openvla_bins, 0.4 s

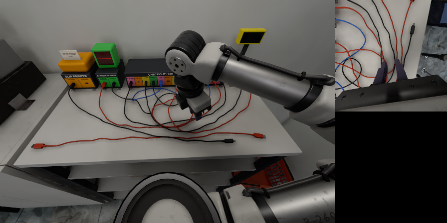R 94 7 431, 26 54 80, 40 69 -60, 23. Base. Head 0 49. Camera 428, 0 -66 -75

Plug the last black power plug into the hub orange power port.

196 156 122 129 158 160 54 128 128 128 128 128
